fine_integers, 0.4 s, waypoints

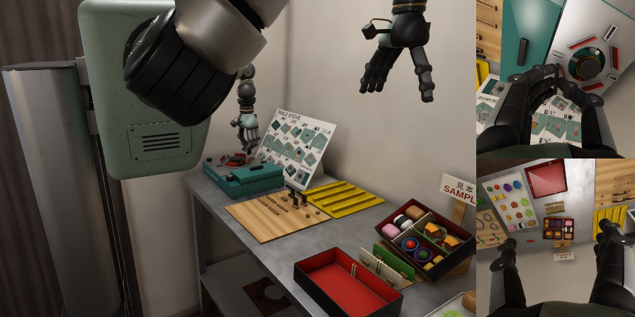R 550 -102 1334, 0 0 -100, 0 100 0, 126, tips 0 -75 145, 23 74 147, 0 74 147, -23 74 147. L 466 568 1021, 1 0 -100, -41 91 0, 1, tips 0 10 144, 23 -8 146, 0 -8 146, -23 -7 147. Base. Camera 8 -621 1432, 31 89 -34, 94 -34 -3
54982,-10164,133389,8,-31395,40,12610,0,-7532,14508,2303,7367,14672,0,7367,14672,-2303,7367,14672,46628,56800,102093,-6611,30612,-7,55,0,1035,14448,2303,-791,14624,0,-790,14610,-2303,-733,14659,0,0,0

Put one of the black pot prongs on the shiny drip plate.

54992,-10163,133389,6,-31394,52,12610,0,-7528,14510,2303,7360,14675,0,7360,14675,-2303,7360,14675,44775,63827,101809,-15212,26863,-273,42,0,-976,13419,2303,307,14169,0,152,14218,-2303,378,14195,-4,5,4
